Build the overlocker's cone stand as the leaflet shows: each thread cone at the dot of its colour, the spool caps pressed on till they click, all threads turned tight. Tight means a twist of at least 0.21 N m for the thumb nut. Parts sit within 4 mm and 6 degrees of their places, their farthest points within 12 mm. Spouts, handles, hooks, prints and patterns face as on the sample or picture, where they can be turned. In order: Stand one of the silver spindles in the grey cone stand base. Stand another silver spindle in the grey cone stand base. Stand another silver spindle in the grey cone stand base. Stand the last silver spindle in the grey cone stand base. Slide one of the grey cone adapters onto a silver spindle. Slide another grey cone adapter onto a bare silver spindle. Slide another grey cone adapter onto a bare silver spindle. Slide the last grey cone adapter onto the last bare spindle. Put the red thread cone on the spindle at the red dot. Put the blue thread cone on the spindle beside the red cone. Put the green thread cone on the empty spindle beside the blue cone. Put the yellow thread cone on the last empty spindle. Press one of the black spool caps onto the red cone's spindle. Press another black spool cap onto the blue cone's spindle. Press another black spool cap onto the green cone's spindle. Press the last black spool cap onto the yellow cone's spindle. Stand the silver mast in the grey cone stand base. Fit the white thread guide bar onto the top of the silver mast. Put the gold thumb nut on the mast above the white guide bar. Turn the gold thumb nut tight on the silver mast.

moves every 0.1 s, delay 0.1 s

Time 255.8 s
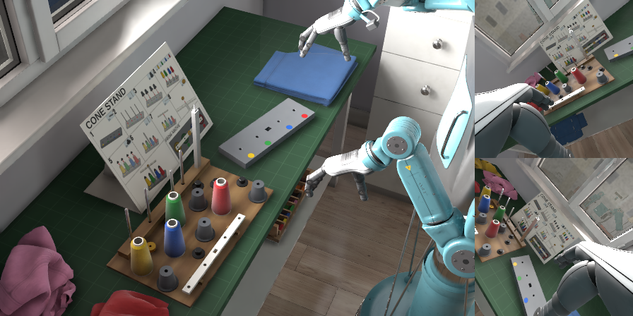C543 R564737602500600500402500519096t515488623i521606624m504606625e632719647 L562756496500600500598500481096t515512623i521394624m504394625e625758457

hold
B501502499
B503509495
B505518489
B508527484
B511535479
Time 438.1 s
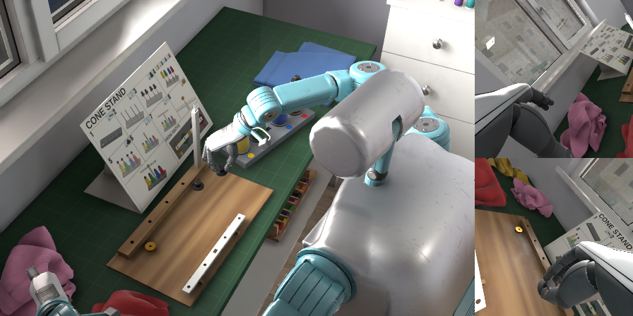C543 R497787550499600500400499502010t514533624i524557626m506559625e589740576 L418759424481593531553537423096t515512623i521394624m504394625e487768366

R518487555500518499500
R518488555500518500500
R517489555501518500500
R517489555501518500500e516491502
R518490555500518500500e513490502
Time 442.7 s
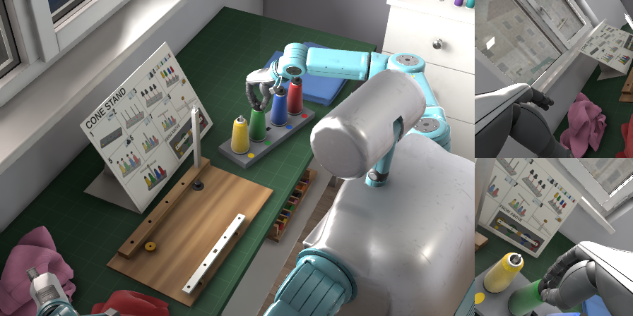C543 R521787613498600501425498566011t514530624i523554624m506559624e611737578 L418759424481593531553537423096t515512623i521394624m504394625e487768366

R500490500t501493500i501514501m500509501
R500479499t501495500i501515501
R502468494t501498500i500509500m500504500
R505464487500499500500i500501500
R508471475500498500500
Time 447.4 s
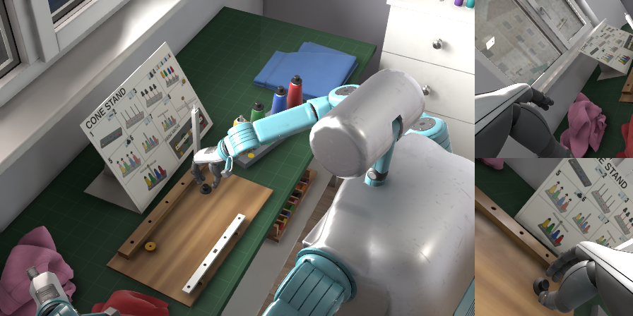C543 R486814559500600500414500552026t515526624i524567625m507567625e577753568 L418759424481593531553536423096t515512623i521394624m504394625e487768366

R508507495
R510505494
R513502492
R515501491
R513500492
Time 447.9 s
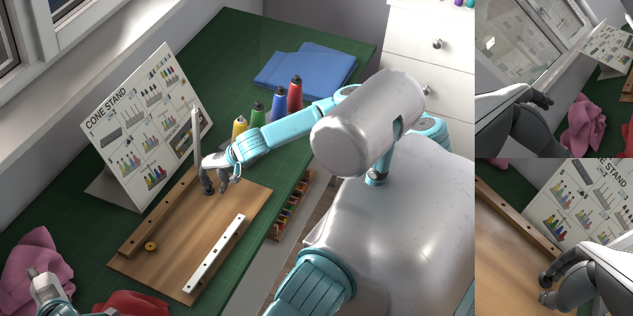C543 R492815556499600500414499552027t515526624i524567625m507567625e580754569 L418759424481593531553536423096t515512623i521394624m504394625e487768366

R507495496
R500491501
R493493505
R489499506
R491502505
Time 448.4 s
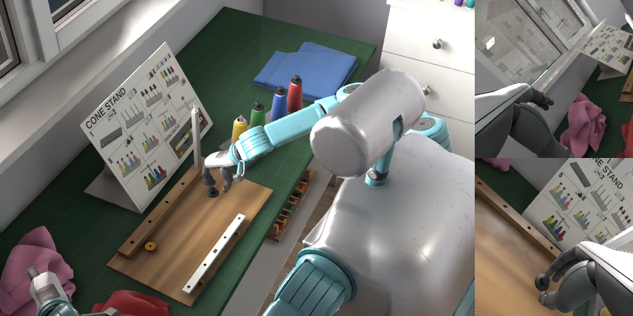C543 R493813556500600500414500552026t515526624i524567625m507567625e582753570 L418759424481593531553536423096t515512623i521394624m504394625e487768366

hold
hold
hold
R498505501
R496510502t500503500i500497500m500498500
R496513501t500505500i500495500m500496500
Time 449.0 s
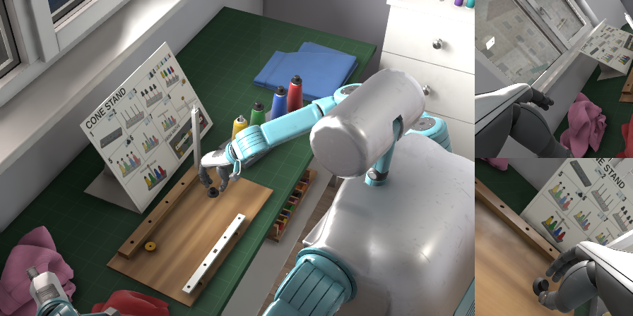C543 R491814557500600500414500552026t515526624i524567625m507567625e580754569 L418759424481593531553536423096t515512623i521394624m504394625e487768366

R498512500t500505500i500495500
R500508500t500505500i500495500m500496500
Rt500504500i500495500m500496500
Rt500504500i500495500m500496500
Rt500505500i500494500m500496500
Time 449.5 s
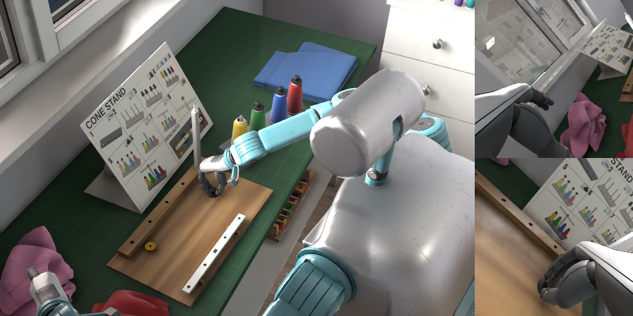C543 R490819557500600500414500552014t515532624i524560626m507562625e579756568 L418759424481593531553536423096t515512623i521394624m504394625e487768366

R500499500t500501500i500499500m499500500
R500496500t500505498i499498499m499499499
R500489500t501510496i499496498m500497498e499492504
R500482500t501513496i499494498m500495498
R500480500t501511497i499494498
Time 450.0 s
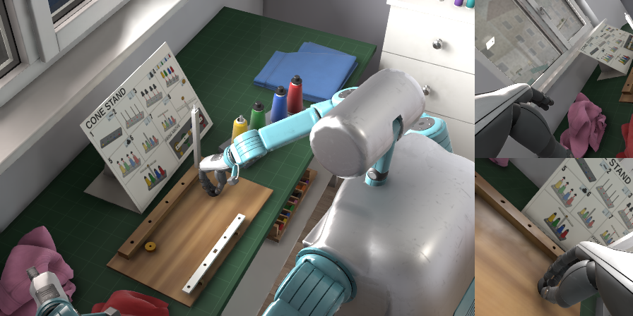C543 R490817557500600500414500552010t515534624i524558626m506560625e579755568 L418759424481593531553536423096t515512623i521394624m504394625e487768366

R500482500m500495498
R500489500i498494498
hold
R500500500
hold
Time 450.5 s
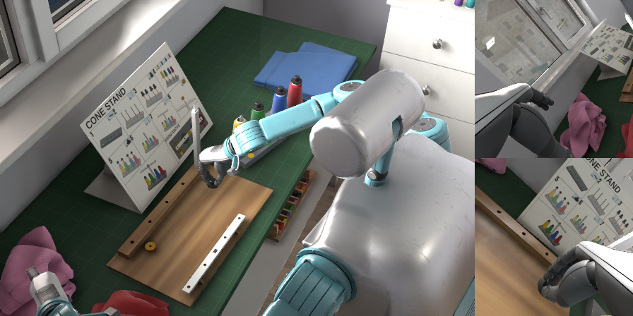C543 R490810557500600500414500552009t515535624i524558626m507560625e580751570 L418759424481593531553536423096t515512623i521394624m504394625e487768366

hold
R503490501
R507479504
R515470514
R523466523
R526468534e532478514
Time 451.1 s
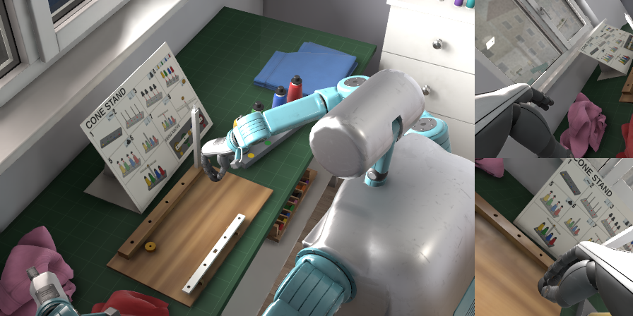C543 R493802559500600500414500552009t515535624i524558626m507560625e583748572 L418759424481593531553536423096t515512623i521394624m504394625e487768366

R522471541e530478512
R513474546
R504475547
R495477543
R491480535
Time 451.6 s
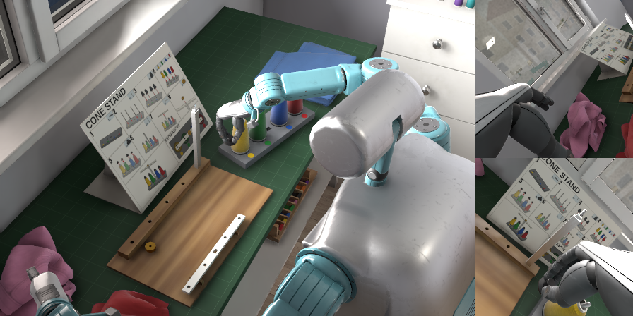C543 R501787580500600500414500552009t515535624i524558626m507560625e596738577 L418759424481593531553536423096t515512623i521394624m504394625e487768366

R492485524
R495489516
R498495508
hold
hold
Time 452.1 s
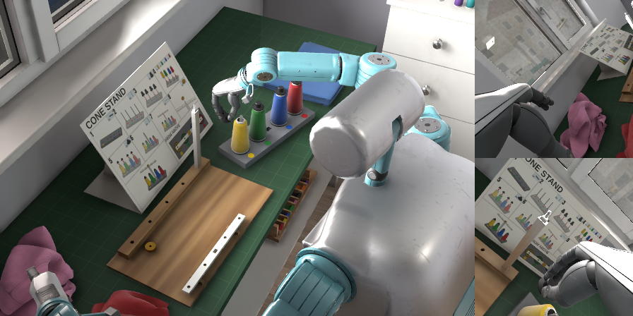C543 R499780592500600499414500552009t515535624i524558626m507560625e593735577 L418759424481593531553536423096t515512623i521394624m504394625e487768366

hold
R506501504
R513501509
R518502512499500501500
R520502513
R518502512499500501500
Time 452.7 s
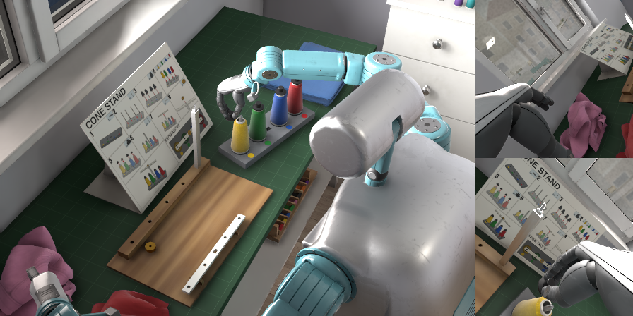C543 R503781595499600499414500552009t515535624i524558626m507560625e597736578 L418759424481593531553536423096t515512623i521394624m504394625e487768366

R514502510
R508504506
R503507502
R500509500
R500509500
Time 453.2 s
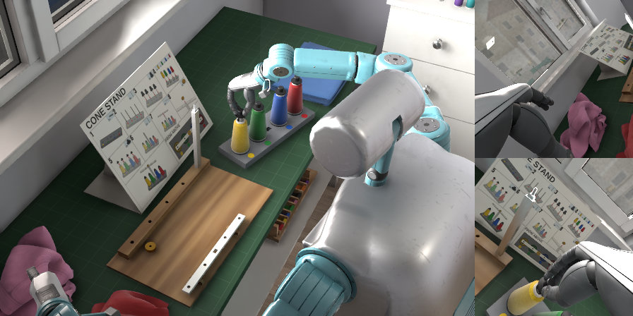C543 R509783599498600498414499552009t515535624i524558626m507560625e603736578 L418759424481593531553536423096t515512623i521394624m504394625e487768366

R500506499
hold
R500500500
hold
hold
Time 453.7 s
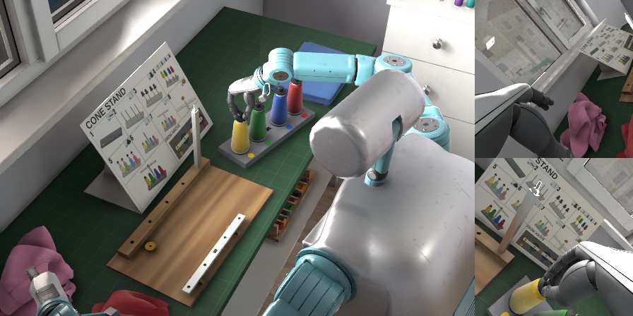C543 R509785599498600498414499552009t515535624i524558626m507560625e603737578 L418759424481593531553536423096t515512623i521394624m504394625e487768366

R500505500t502515495i498491496m499492497e500498500
R501510500t502516494i498490496
R502513500
R503518499
R504523499
R504526500
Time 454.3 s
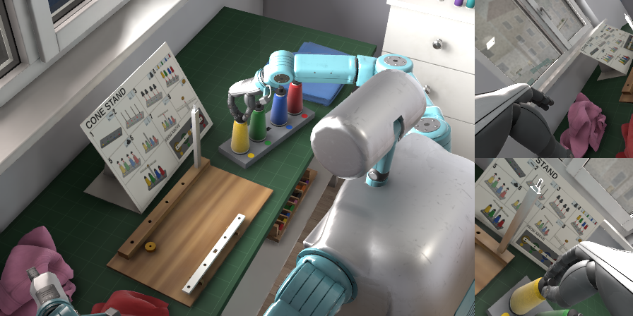C543 R509787599497600499414498552008t515535624i523557625m506560625e604737578 L419758424481593531553537423096t515512623i521394624m504394625e487768366

R505527500
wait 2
R504527501
hold
R504525501t501509498i499496499m500496499
R503521501t500500501i500499500m500499500
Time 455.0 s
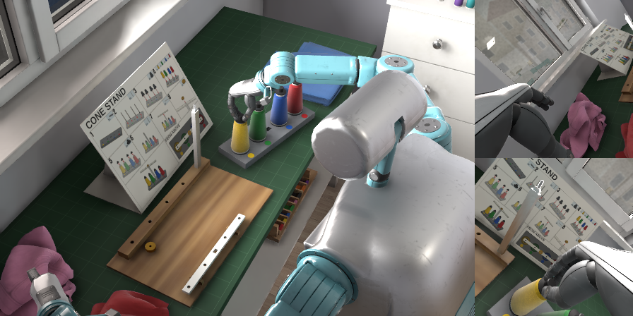C543 R509787598496600499414497552008t515535623i523557625m506559624e604738578 L419759423481593532553537423096t515512623i521394624m504394625e487768366

R502516501t500499500i500501500m500501500
R502512501t500498500i500502500m500502500
R501508501t500497500i500503500m500503500
R500503501t500496500i500504500m500503500
R500496500t501493500i500511501m500508501
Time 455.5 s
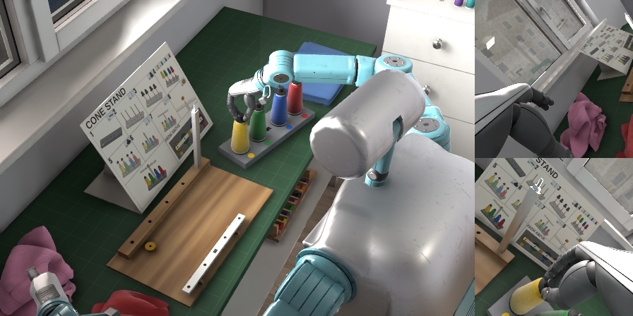C543 R509787599497600499414498552012t514532624i523558624m506561624e603738578 L418759424481593531553536423096t515512623i521394624m504394625e487768366

R500486500t501495500i500512501m501508501
R498471499497500501500t500496501i500508501m501505501
R494458497493499504500i500501500m501500500
R486455492489499506500t500502500i500499500m500499500e491485501
R476457486486499508500t501509498i500496499m500496499e482486500
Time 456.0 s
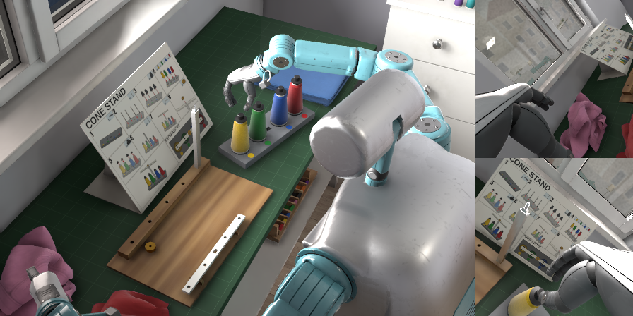C543 R507774598495600492414499551027t515526624i523569625m507568625e603734579 L418758424481593531553537423096t515512623i521394624m504394625e487768366

R468464482484499509500t500502500i500499500m500499500
R463471479484498509500t501507498i500497499m500497499
R461477477484498509500t500496501i500500501m500500501
R459482475485499509500
R464488478488499507500
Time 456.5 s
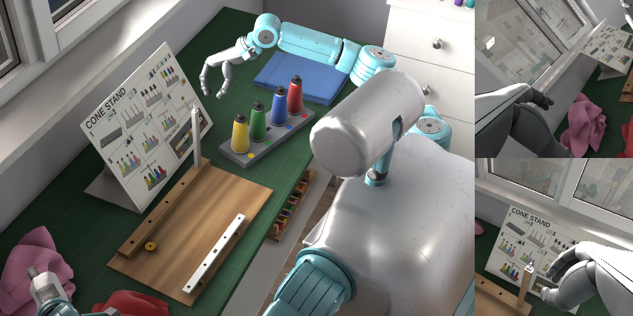C543 R489757587481592465413500549020t516531623i523566625m507566625e590731577 L418758424481593531553536423096t515512623i521394624m504394625e487768366

R473491484493499504500
R484494491497500502500
R493497496
hold
R500501501500500501500
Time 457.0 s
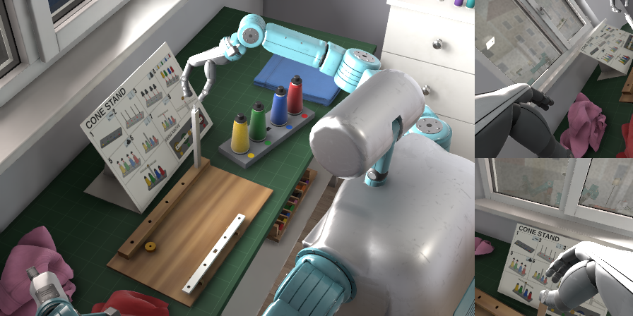C543 R479753580476587456412500548024t515528624i523566626m507566626e580731574 L418758424481593531553536423096t515512623i521394624m504394625e487768366

hold
hold
R501510500
R502521500500499500500
R502533500
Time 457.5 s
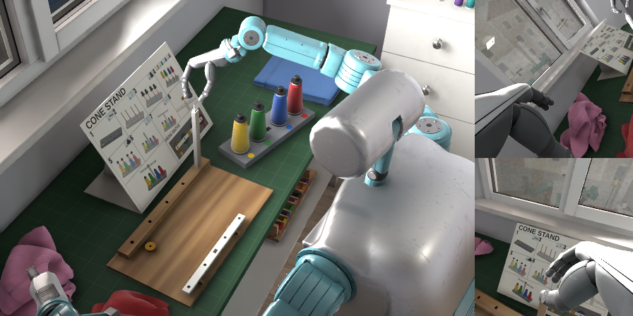C543 R479756580476587456412500548024t515528624i523566626m507566626e581732574 L418758424481593531553536423096t515512623i521394624m504394625e487768366

R501539500e505515500
R500541499
R500537500t500502500i500496499m500496499
R500529500t500505500i500493499m500494499
R500520500i500494500m500494500
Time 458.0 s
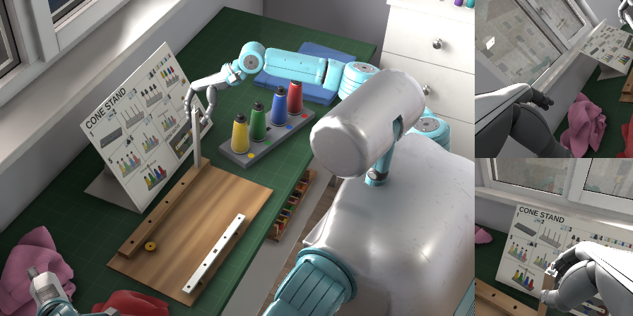C543 R479775580476587456412500547021t515529624i523564625m507564625e583740574 L418759424481593531553536423096t515512623i521394624m504394625e487768366

R500510499t500504500i500496500m500495500
Rt500504500i500496500m500495500
Rt500504500i500495500m500495500
Rt500499500i500495500m499500500
Rt500504499i500498499m499498499
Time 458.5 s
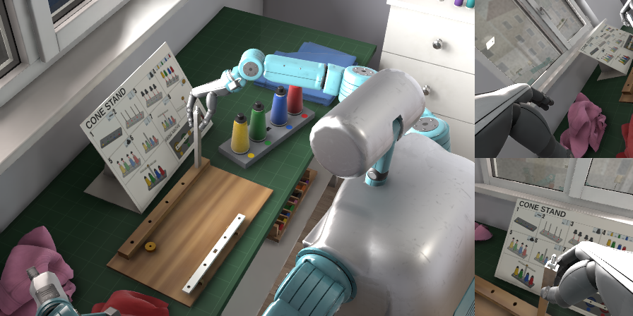C543 R479778580476586456412499547009t516533625i524558626m507558626e583742573 L418759424481593531553536423096t515512623i521394624m504394625e487768366

Rt501513496i499496498m499494497
R500500500t502521492i498492496m500491495
R500497500t502522491i498490496m500490495
R500489500
R500481500t502521492
R500478500i498490496
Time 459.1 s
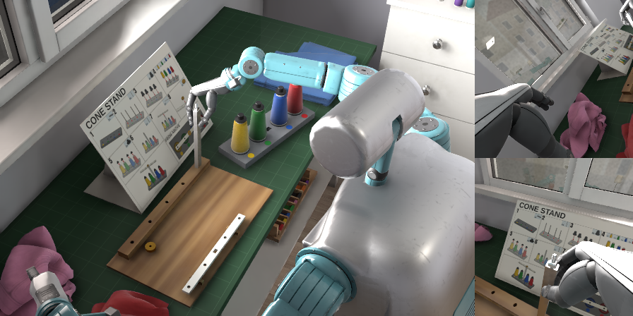C543 R479776580476587456412499547007t516535624i524557625m507557625e583742574 L418759424481593531553536423096t515512623i521394624m504394625e487768366

R500480501
R500488501
hold
hold
hold
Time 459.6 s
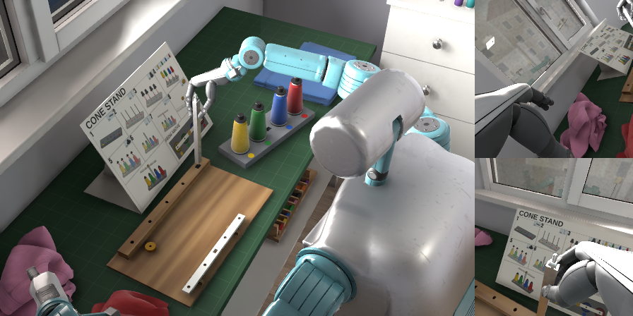C543 R479769580476587456412500547007t516535624i524557625m507557625e582739574 L418759424481593531553536423096t515512623i521394624m504394625e487768366

R503490502
R508479506500501500500
R515466512500502500500
R521459518500503500500e515479507
R525456522500504500500
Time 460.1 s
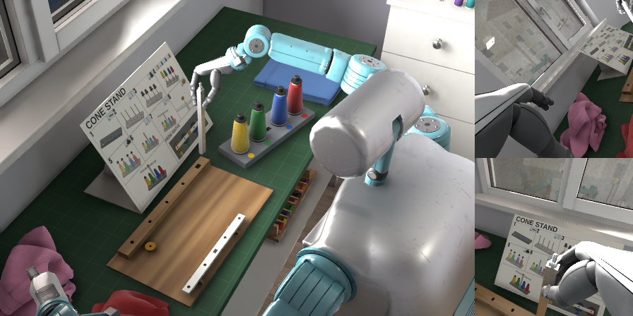C543 R483760584475586456413499549007t516535624i524557625m507557625e585736575 L418759424481593531553536423096t515512623i521394624m504394625e487768366

R528457524500504499500
R530460525499504499500
R532462526499504500500
R535466528500504500500
R537469531500505500500
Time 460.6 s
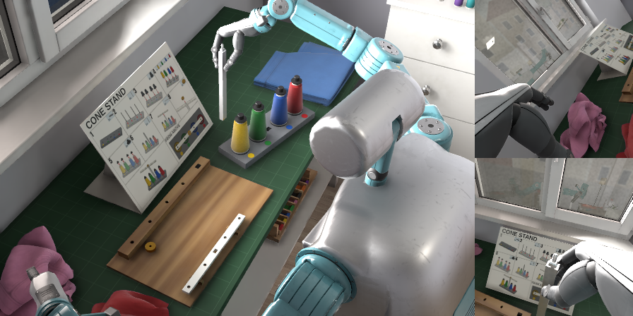C543 R498739596472586458417500555007t516535624i524557625m507557625e593726578 L418759424481593531553536423096t515512623i521394624m504394625e487768366

R539477533500505500500
R540486534500504500500e521491501
R540500534500504500500
R539514532500504500500
R533531528500504499500
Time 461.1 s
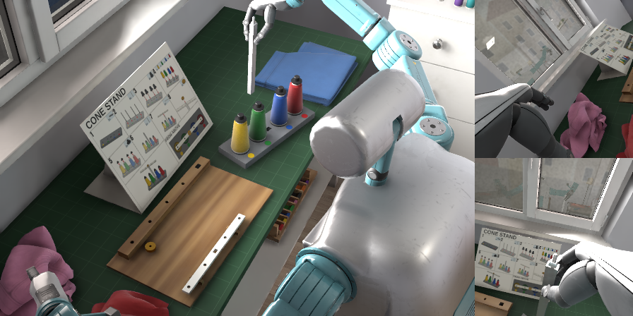C543 R519732614468586460422500562007t516535624i524557625m507557625e604721579 L418758424481593531553537423096t515512623i521394624m504394625e487768366

R526541522500504499500
R518549515500505500500
R512551510500504500500
R507550506500503500500
R503545503
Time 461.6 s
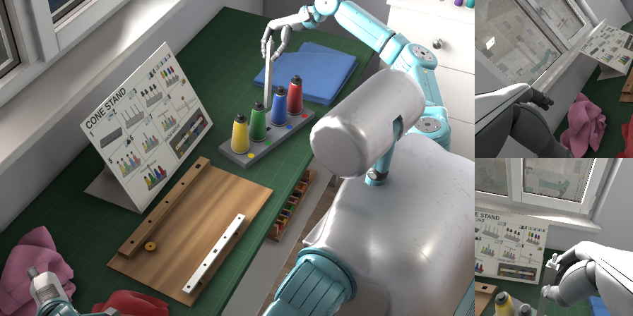C543 R529755623466586463426500567007t516535624i524557625m507557625e615730579 L418759424481593531553536423096t515512623i521394624m504394625e487768366

R501538500
R500530500e503507499
R500521500e503503499
R500514500
hold
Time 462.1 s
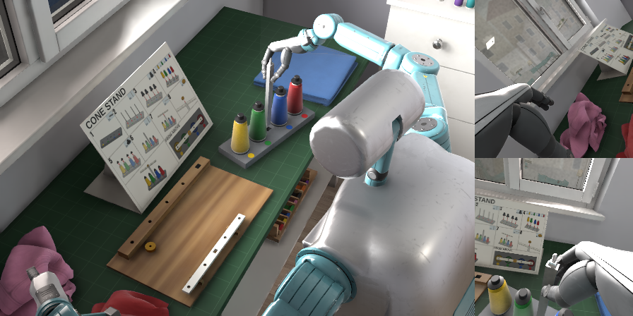C543 R530771623466586463427500568007t516535624i524557625m507557625e618736578 L418759424481593531553536423096t515512623i521394624m504394625e487768366

R500502500
hold
Rt503521492
hold
R501501500500501500500
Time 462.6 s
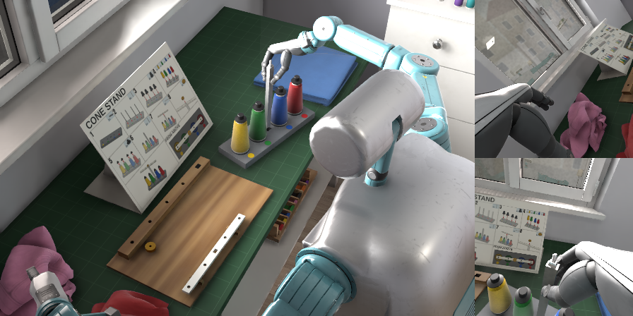C543 R530772623466586463427500568007t516535624i524557625m507557625e618736578 L418759424481593531553536423096t515512623i521394624m504394625e487768366

R501502500500502499500
R502503501
hold
hold
hold
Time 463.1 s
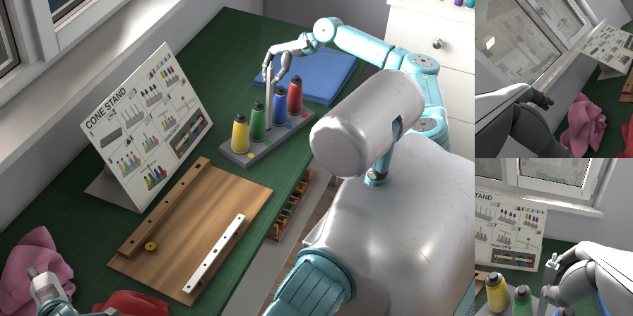C543 R530773623466587464428501569007t516535624i524557625m507557625e619736578 L418759424481593531553536423096t515512623i521394624m504394625e487768366

R500500500
R500501499
R500502499
R500503500
R500504500
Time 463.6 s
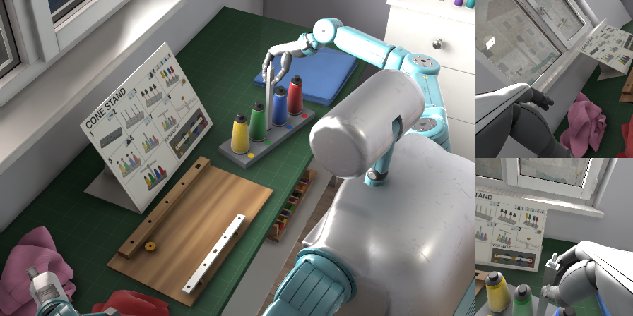C543 R530774623466587464428501569007t516535624i524557625m507557625e619736578 L418759424481593531553536423096t515512623i521394624m504394625e487768366

R500504500
hold
hold
R501505498t504526489i497487495m498487494
R502509497t504527488i497486494
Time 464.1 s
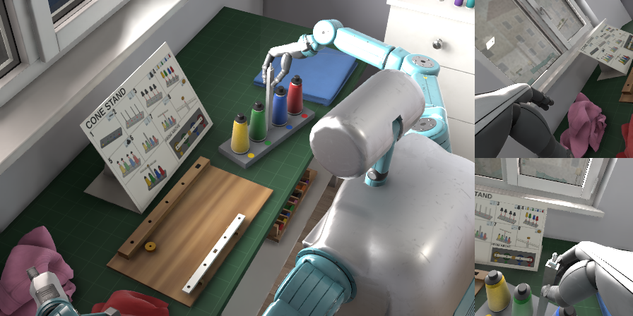C543 R530775623466587464428501569006t516536624i524557625m507557625e619737578 L418759424481593531553536423096t515512623i521394624m504394625e487768366

R502513498t504528488m498486494
R502518499
R502521499
R503521498
R502516499
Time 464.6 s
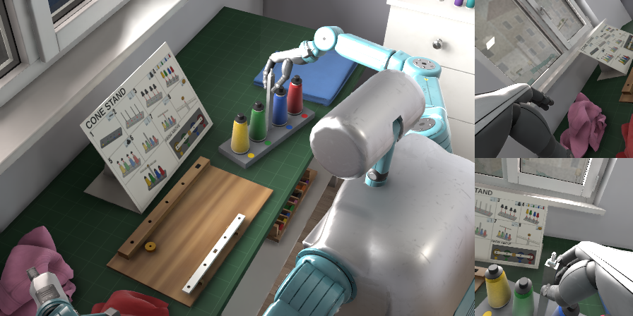C543 R531780623465586464428499570005t519536624i524557625m504556625e620738577 L418759424481593531553537423096t515512623i521394624m504394625e487768366

Rt500527488m501487493
hold
R501514498
hold
R500512498t499514495i498492498m501493497
R500510498t499500500i500499500m500499500
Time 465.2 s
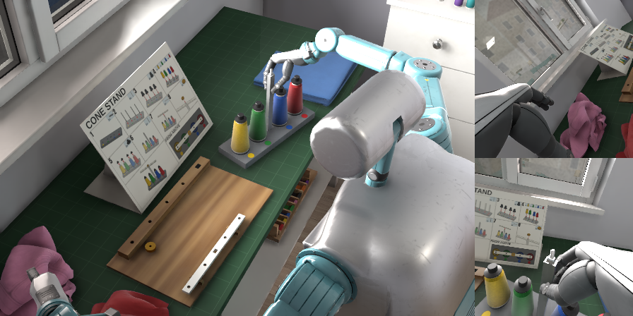C543 R531780623464586464428499570005t520537624i524558625m505556625e621739577 L418759424481593531553537423096t515512623i521394624m504394625e487768366

R499507498t500499500i500501500m499501500
R498501499t500499500i500501499m499502500
R498496500t500499500i500502500m499503500
R499494500t500498500i500502500m500503500
R499490500t498493500i500507500m501508500
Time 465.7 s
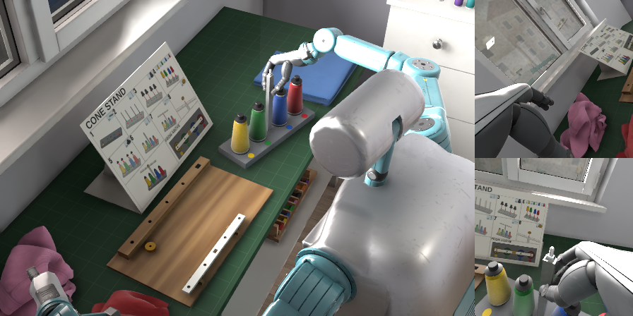C543 R531781622466587464428501569010t520534624i524560625m504558625e620739577 L418758424481593531553536423096t515512623i521394624m504394625e487768366

R500484500t497493500i500506500
R500474501t497495500m502506500
R500463500t497498500
R500455500
R500453500
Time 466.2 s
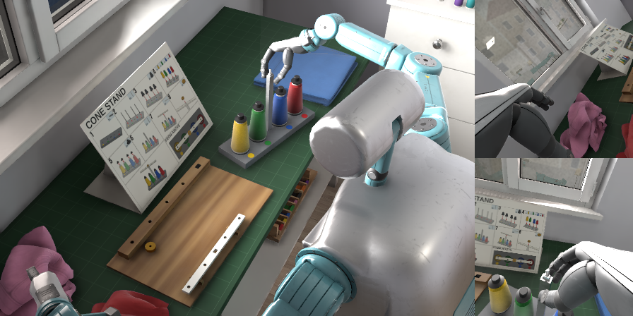C543 R531768623466587464428501569024t516527624i524566625m506566625e620736578 L418758424481593531553536423096t515512623i521394624m504394625e487768366

R500459500
R500471500e496488501
R500483500
hold
hold
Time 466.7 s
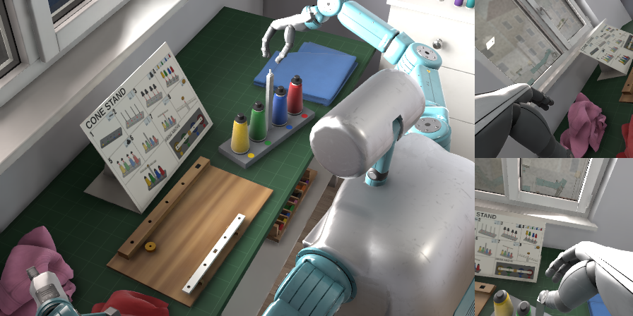C543 R531752622466587464428501569024t515527624i524566626m506566625e618730578 L418758424481593531553536423096t515512623i521394624m504394625e487768366

hold
R500500500
hold
Rt499496501i499506501m500496498
Rt499484502i497519502m499484486
Rt500471501i496530501m499479470
Rt501467498i493531497m500483459
Rt501475497i494521496m501493466
